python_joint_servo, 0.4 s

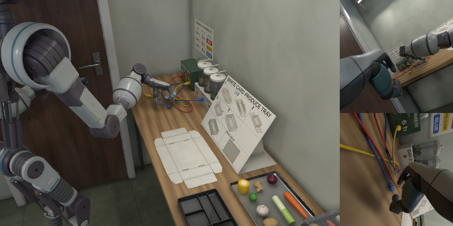R joints 35 3 -11 86 -49 -101 23, 674 -330 835, -41 -52 -75, 76 -64 3, 23, tips 24 26 133, 25 86 135, 9 54 93. L joints -10 24 -3 130 70 -31 -47, 476 110 928, 54 -47 -71, -54 46 -71, 16, tips 24 -32 133, 26 -84 135, 8 -54 93. Torso joints 539. Base. Camera -654 -1138 1730, 73 44 -53, 48 -87 -6
right.servo_j([0.618, 0.057, -0.196, 1.494, -0.853, -1.762, 0.406])
right.gripper.move(0.023)
right.move_thumb(0.024, 0.026, 0.133)
right.move_index(0.025, 0.086, 0.135)
right.move_middle(0.009, 0.054, 0.093)
left.servo_j([-0.169, 0.416, -0.053, 2.274, 1.214, -0.540, -0.822])
left.gripper.move(0.016)
left.move_thumb(0.024, -0.032, 0.133)
left.move_index(0.026, -0.084, 0.135)
left.move_middle(0.008, -0.054, 0.093)
torso.move(0.539)
base.move(0.000, 0.000, 0.000)

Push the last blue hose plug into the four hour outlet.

right.servo_j([0.612, 0.056, -0.196, 1.479, -0.853, -1.746, 0.422])
right.gripper.move(0.017)
right.move_thumb(0.024, 0.030, 0.132)
right.move_index(0.026, 0.081, 0.134)
right.move_middle(0.009, 0.054, 0.092)
left.move_index(0.026, -0.083, 0.134)
